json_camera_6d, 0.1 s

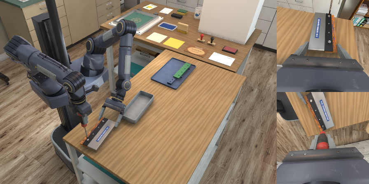R -255 126 1076, 0 74 67, 70 48 -53, 29. L -168 163 1283, -37 91 -17, -89 -30 33, 96. Camera 996, 1 -75 -66
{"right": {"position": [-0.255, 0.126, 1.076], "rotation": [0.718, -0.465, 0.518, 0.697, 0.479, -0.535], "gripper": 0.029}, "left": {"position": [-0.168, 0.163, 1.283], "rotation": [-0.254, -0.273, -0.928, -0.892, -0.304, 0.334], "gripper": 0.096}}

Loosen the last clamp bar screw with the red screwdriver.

{"right": {"position": [-0.254, 0.127, 1.077], "rotation": [0.956, -0.198, 0.218, 0.294, 0.636, -0.713], "gripper": 0.000}, "left": {"position": [-0.167, 0.163, 1.283], "rotation": [-0.254, -0.272, -0.928, -0.893, -0.303, 0.333], "gripper": 0.087}}
